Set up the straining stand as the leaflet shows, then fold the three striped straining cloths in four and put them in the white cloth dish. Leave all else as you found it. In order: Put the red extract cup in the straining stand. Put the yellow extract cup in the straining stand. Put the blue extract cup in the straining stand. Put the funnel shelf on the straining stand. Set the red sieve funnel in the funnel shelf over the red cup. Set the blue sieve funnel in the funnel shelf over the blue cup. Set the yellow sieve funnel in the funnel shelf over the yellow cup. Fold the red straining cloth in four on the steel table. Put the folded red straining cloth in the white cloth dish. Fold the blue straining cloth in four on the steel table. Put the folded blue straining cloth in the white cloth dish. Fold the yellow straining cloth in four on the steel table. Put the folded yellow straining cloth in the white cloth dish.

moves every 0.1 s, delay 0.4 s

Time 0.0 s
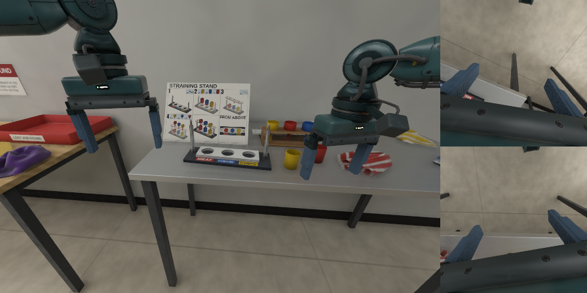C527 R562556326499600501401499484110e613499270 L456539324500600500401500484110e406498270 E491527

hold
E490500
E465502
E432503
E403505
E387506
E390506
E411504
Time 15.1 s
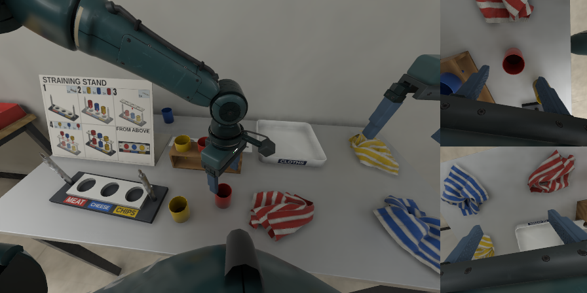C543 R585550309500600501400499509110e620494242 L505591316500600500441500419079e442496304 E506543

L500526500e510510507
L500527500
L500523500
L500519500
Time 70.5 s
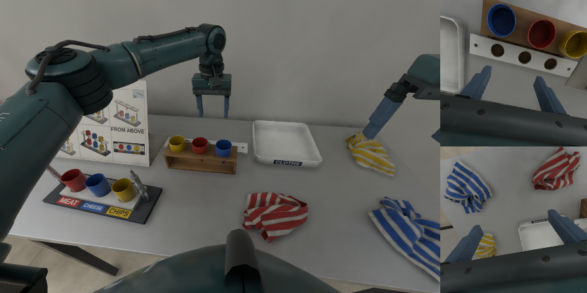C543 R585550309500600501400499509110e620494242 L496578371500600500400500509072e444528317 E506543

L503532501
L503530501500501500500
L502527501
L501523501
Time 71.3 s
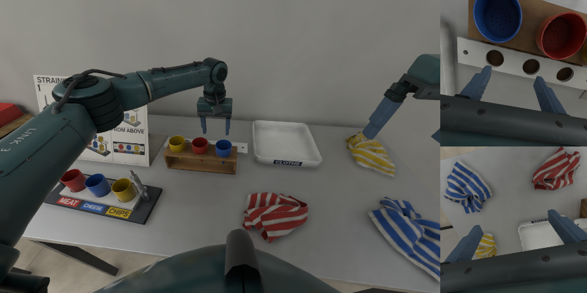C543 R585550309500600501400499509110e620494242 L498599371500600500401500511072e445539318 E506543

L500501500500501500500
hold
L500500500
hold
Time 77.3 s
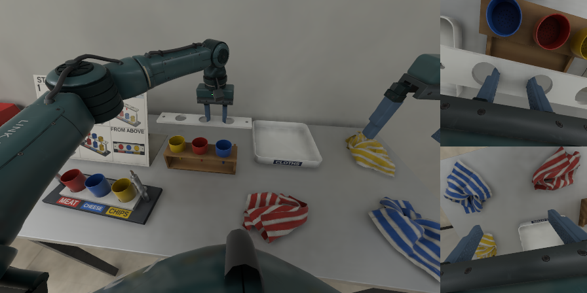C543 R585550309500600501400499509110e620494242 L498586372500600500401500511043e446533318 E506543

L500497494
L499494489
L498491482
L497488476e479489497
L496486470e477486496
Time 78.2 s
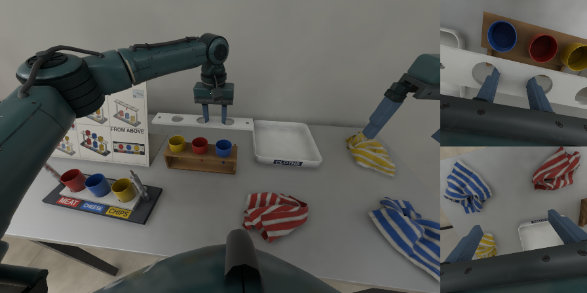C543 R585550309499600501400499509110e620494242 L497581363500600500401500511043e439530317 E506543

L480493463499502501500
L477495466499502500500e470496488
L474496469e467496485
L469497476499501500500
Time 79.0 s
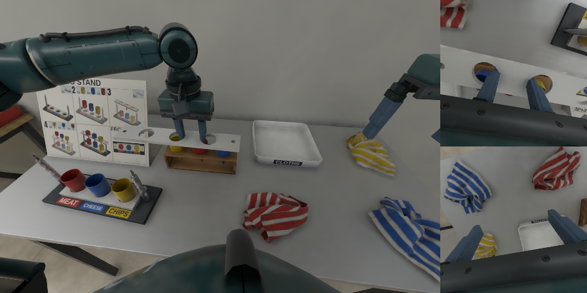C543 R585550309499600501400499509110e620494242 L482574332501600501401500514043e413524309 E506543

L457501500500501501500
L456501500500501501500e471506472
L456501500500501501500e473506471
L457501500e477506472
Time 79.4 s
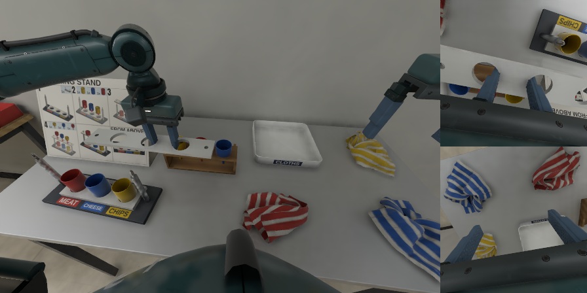C543 R585550309499600501400499509110e620494242 L465574328501600500401501516043e398526300 E506543

L460501500500501500500e480507473
L464501500e484507476
L468501500500501501500e488505480
L474500500
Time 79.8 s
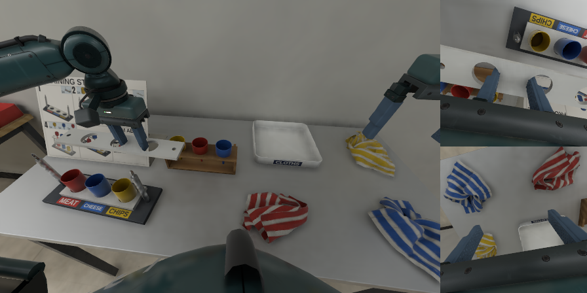C543 R585550309499600501400499509110e620494242 L446575328500600500401500517043e385530288 E506543

L479500500
L483500500
L488500500
L495500500
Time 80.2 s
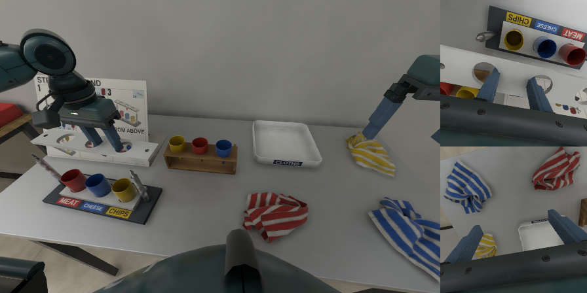C543 R585550309499600501400499510110e620494242 L430575327500600500402500519043e378533277 E506543

hold
L500500500
hold
hold
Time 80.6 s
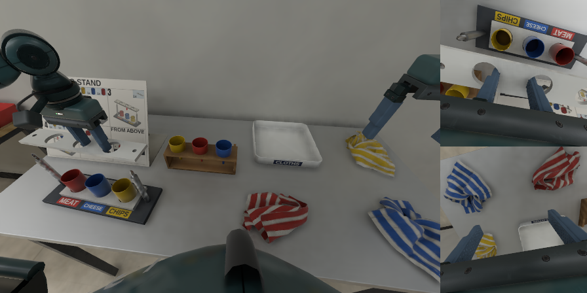C543 R585550309500600501400499509110e620494242 L424575327500600500402500519043e375534272 E506543

L499501497
L498503492
L496505487
L496506485
L497508487
L497509490
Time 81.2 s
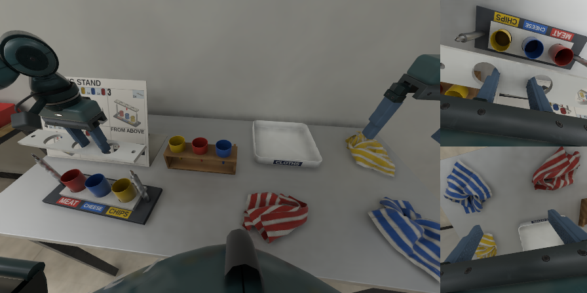C543 R585550309500600501400499509110e620494242 L423576326500600500402500519043e375535271 E506543

L498508495
L499507498
hold
hold
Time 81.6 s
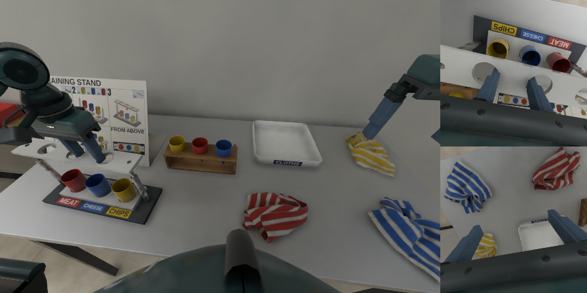C543 R585550309500600501400499509110e620494242 L422579321500600500402500519043e373536266 E506543

hold
L500502500
L500504500
L500506500
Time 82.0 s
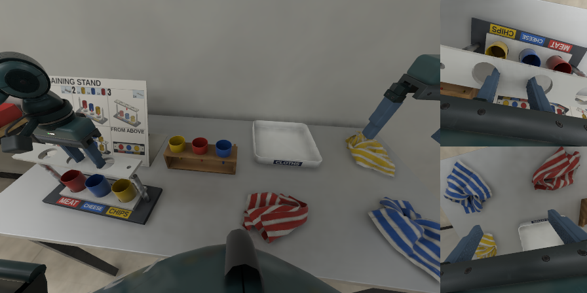C543 R585550309500600501400499509110e620494242 L421582320500600500402500519043e372537264 E506543

L500506500
L500506500
L500506500
L501506500
L501506500
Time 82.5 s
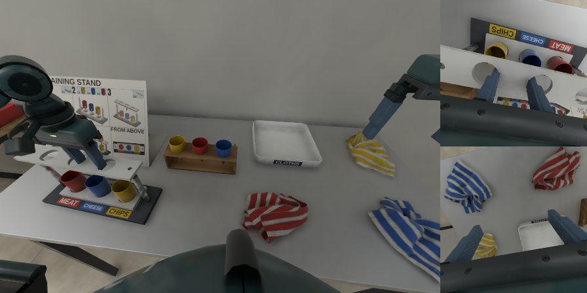C543 R585550309500600501400499509110e620494242 L421583320500600500402500519043e372538264 E506543

L500506500
L499506500
L500505500
L500504500
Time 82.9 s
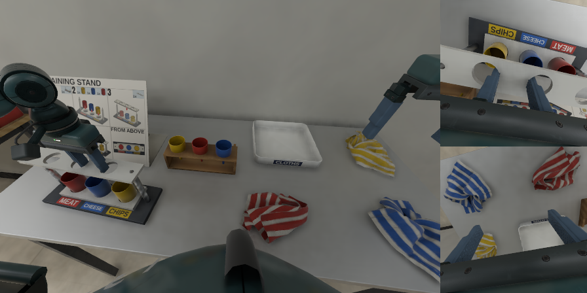C543 R585550309500600501400499509110e620494242 L421586319500600500402500519043e372538264 E506543

hold
hold
L500502499500500500512
L500501499
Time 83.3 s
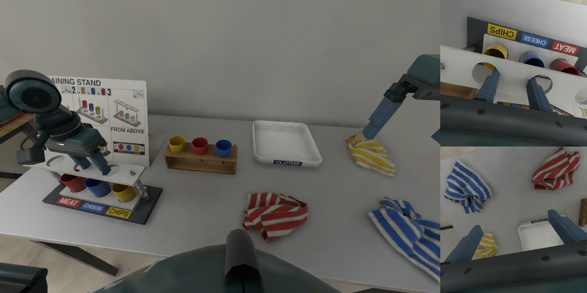C543 R585550309500600501400499509110e620494242 L421589320500600500402500519044e372539263 E506543

L500500500
hold
hold
hold
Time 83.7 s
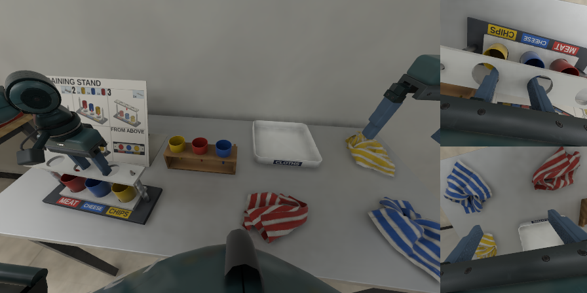C543 R585550309500600501400499509110e620494242 L421589319501600500402501519052e372539263 E506543

hold
hold
L500500500500500500511
hold
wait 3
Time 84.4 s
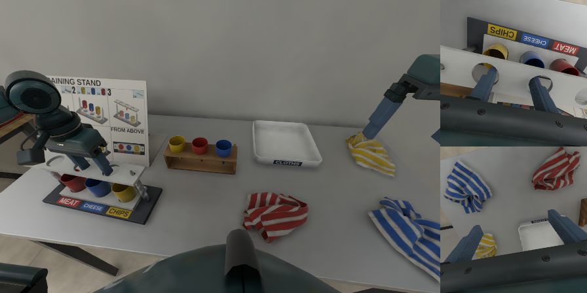C543 R585550309500600501400499509110e620494242 L421589319500600500402500519056e372539263 E506543

hold
L500495500
L500488500
L500481500
L502477501
L508477503500495500500
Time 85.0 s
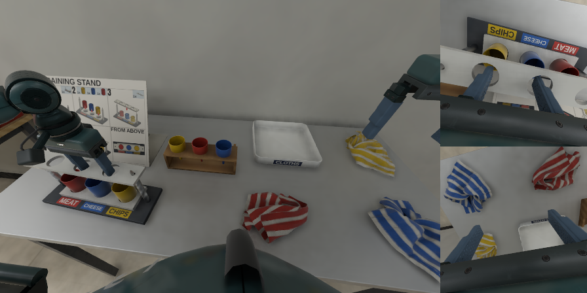C543 R585550309500600501400499509110e620494242 L421589319500600500402500519067e372539263 E506543

L515478506500489500500
L521482509500485500500
L525486510499483500500e513486526
L527488511499483500500
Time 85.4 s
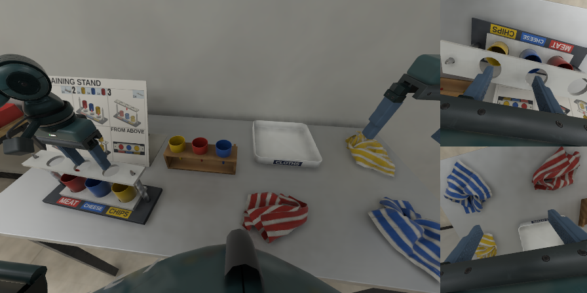C543 R585550309500600501400499509110e620494242 L422581320500600500402500519067e372538264 E506543

L526489512500482500500
L525494512500482500500
L525498512500483500500
L525501513500482500500
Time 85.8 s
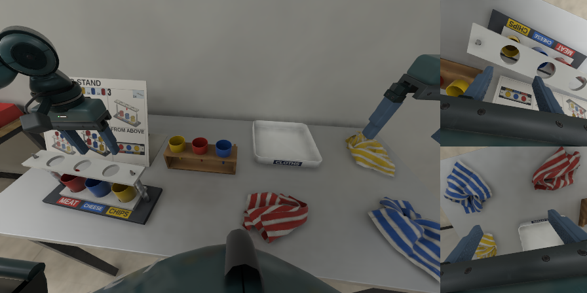C543 R585550309500600501400500509110e620494242 L430573323500600500400500498067e376533274 E506543

L525502513501482500503
L524501513501483499500
L524501513500482499500
L525502513500482500500
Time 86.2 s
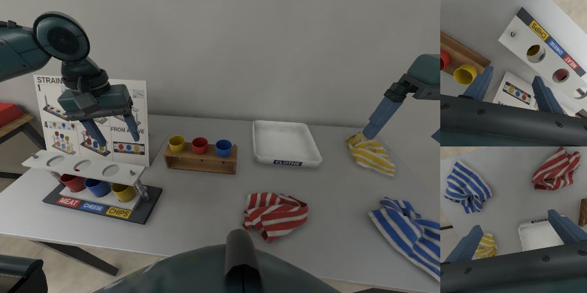C543 R585550309500600501400500509110e620494242 L442570328500600499404499471067e383529285 E506543

L525502513500483500500
L524501513500483500500e520494516
L524501514500482500503e521492515
L525501514500482499500
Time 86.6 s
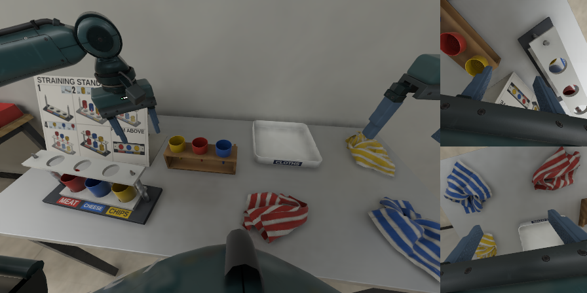C543 R585550309500600501400500509110e620494242 L453570334500600500416500446070e391527294 E506543

L525502513500482499500
L524502513501483500500
L524501513501483500500
L523502512500483500500
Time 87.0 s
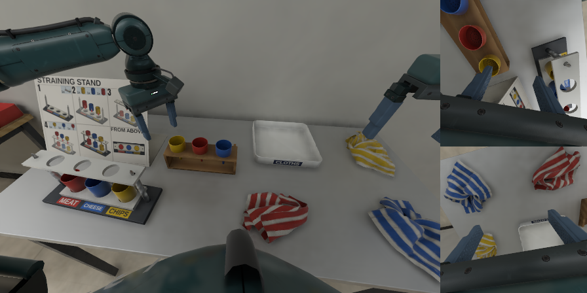C543 R585550309500600501400500509110e620494242 L464571340499600500434499425070e400524301 E506543

L522504512500484500500
L518508511500487500500
L514514510500490500500
L509517508501493499500
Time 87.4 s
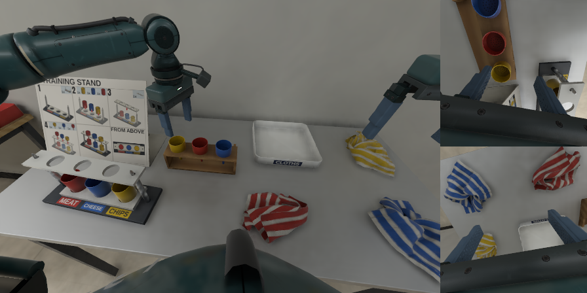C543 R585550309500600501400500509110e620494242 L474572346500600500456500410073e411523308 E506543

L507517507501495499500
L505514505500497500500e507503503
L503511503500498500500
L502505502
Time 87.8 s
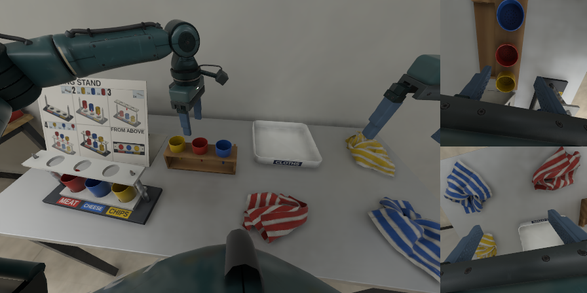C543 R585550309500600501400499509110e620494242 L483576351500600499476499403073e419524312 E506543

hold
L500499500500500500500
hold
hold
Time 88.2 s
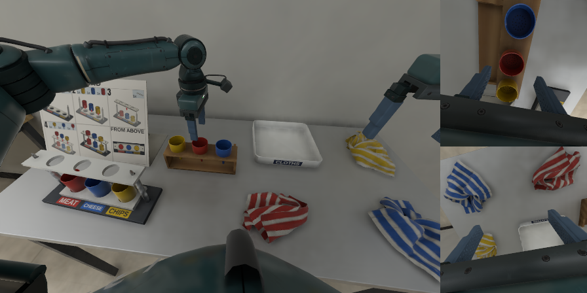C543 R585550309499600501400499510110e620494242 L485582354500600500482500402073e422526313 E506543

hold
L500505500
L500510500
L500516501
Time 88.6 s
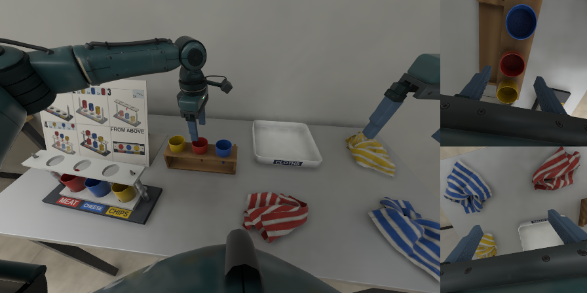C543 R585550309500600501400499509110e620494242 L485582354500600500482500402073e422526313 E506543

L500520501
L500522501
L501522501
L500520501
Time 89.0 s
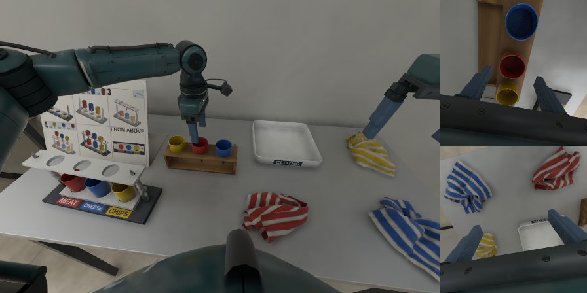C543 R585550309500600501400499509110e620494242 L485585354500600500482500402073e422527313 E506543

L500516501
L500513501
L500509500
L500504500
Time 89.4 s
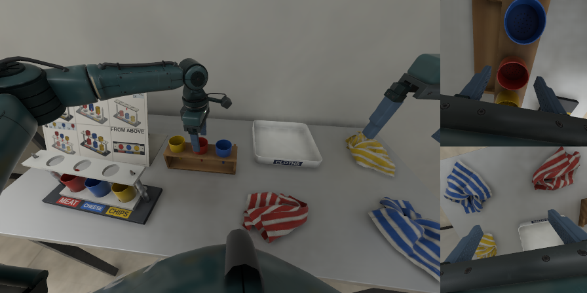C543 R585550309500600501400499509110e620494242 L485595354500600500482500402073e422532314 E506543

L500501500
hold
hold
L500500500500500500497
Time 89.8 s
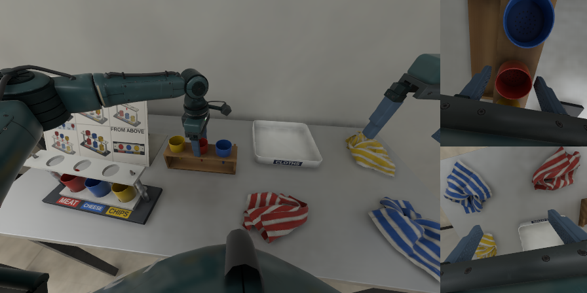C543 R585550309500600501400499509110e620494242 L485600354500600500482500402073e422535314 E506543

hold
L500500500500500500497
hold
L500500500500500500497
hold
L500500500500500500497
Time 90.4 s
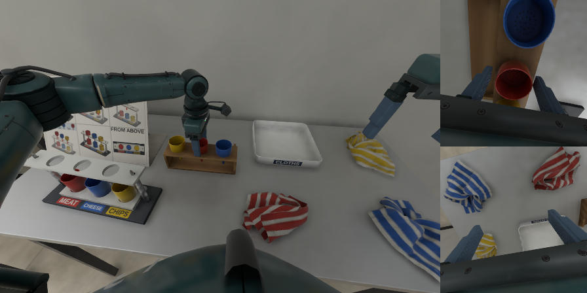C543 R585550309500600501400499509110e620494242 L485600355500600500482500402070e422535315 E506543

hold
L500500500500500500497
hold
L500500500500500500497
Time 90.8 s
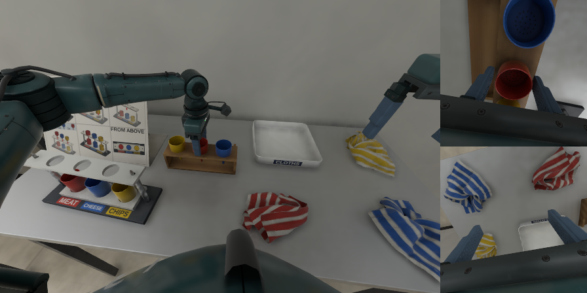C543 R585550309500600501400499509110e620494242 L485600355500600500482500402063e422535315 E506543

hold
L500500500500500500497
hold
hold
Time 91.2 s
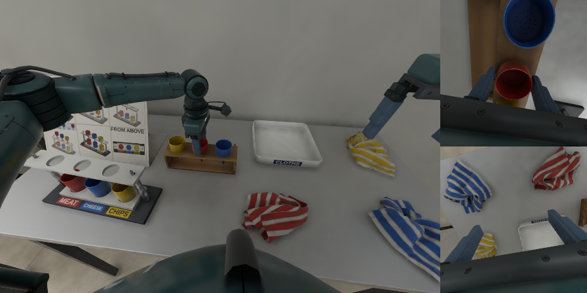C543 R585550309500600501400499509110e620494242 L485600355500600500482500402057e422535315 E506543

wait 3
L500494500
L500487500e500490499
L500479500
L500473500
L500466500
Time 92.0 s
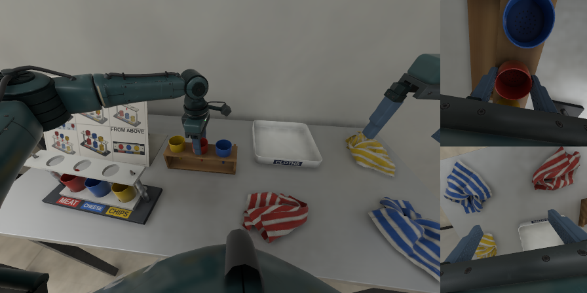C543 R585550309500600501400499509110e620494242 L485599354500600500482500402054e422535315 E506543

L499461500
L496461498
L490464496
L479471492e482485490
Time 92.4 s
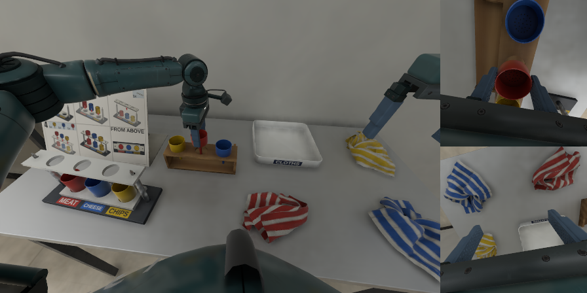C543 R585550309500600501400499509110e620494242 L485589355500600500482500402054e422531314 E506543

L468479488e472487485
L462483486e468493483
L462484486
L463484486
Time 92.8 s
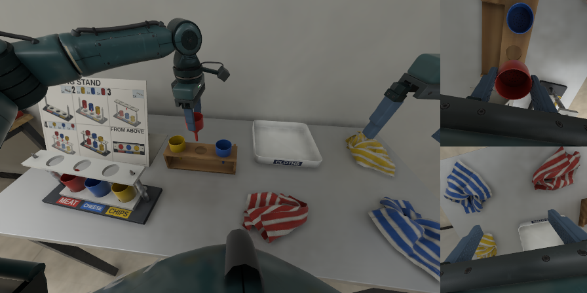C543 R585550309499600501400499509110e620494242 L482573353500600500482500402054e420524312 E506543

L462484486
L461485487
L461488487
L460493488
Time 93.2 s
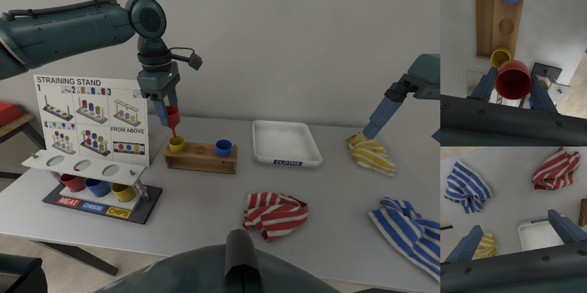C543 R585550309499600501400499509110e620494242 L466565347501600500482500402054e407520305 E506543

L458497489e475505475
L457499490e476506474
L458500490e478508474
L458500490
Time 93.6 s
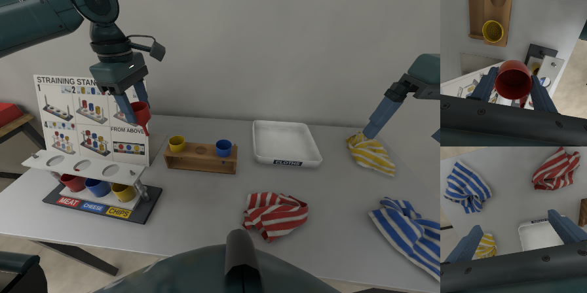C543 R585550309499600501400499509110e620494242 L448559341501600500482500402054e394521295 E506543

L457500490500500501500
L457499490
L458499490
L458500490
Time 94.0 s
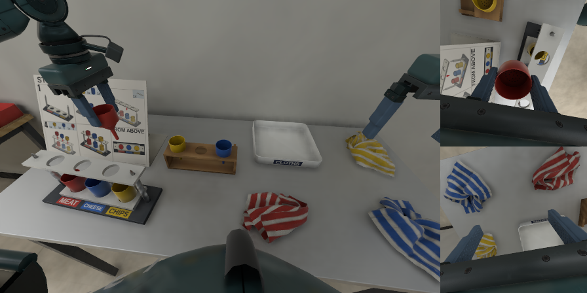C543 R585550309499600501400499509110e620494242 L430559336501600500482500402054e383524283 E506543

L460500490
L465501491
L469502492
L476505493
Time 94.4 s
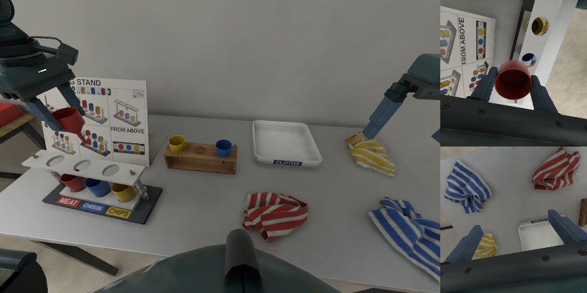C543 R585550309499600501400499509110e620494242 L411558332500600500482500402054e376529272 E506543

L482507493
L487507495
L491506496
hold
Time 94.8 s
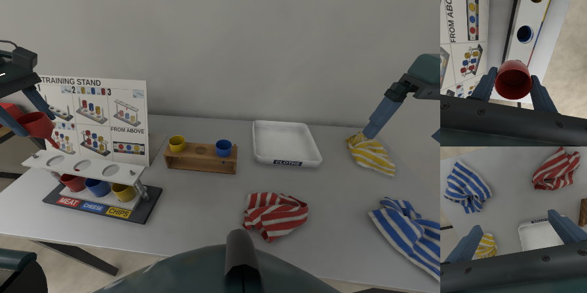C543 R585550309499600501400499509110e620494242 L396559328500600500482500402054e372533264 E506543

L499501499
hold
hold
L500503501
